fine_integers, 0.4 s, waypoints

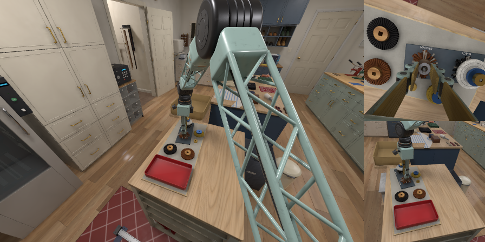R 751 499 100, 1 0 -100, 98 18 1, 33. Camera 62 243 719, 75 30 -59, 37 -93 0
75148,49898,9975,20047,24128,47,3258

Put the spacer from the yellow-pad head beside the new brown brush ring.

73774,49123,15632,20050,24130,32,2306
